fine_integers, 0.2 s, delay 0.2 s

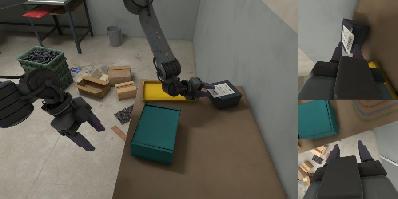R 428 -25 195, 44 16 -88, 33 -94 0, 59. L 612 499 89, 59 73 -34, -21 -27 -94, 36. Base. Camera 729 -185 651, -39 59 -70, 83 56 1
42782,-2470,19497,-29289,-5059,-7322,5948,61168,49891,8870,-18377,6407,-4528,3582,0,0,0

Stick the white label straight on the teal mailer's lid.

42784,-2486,19497,-29292,-5063,-7330,5948,61894,50835,8747,-18390,6429,-4523,3582,-4,2,0
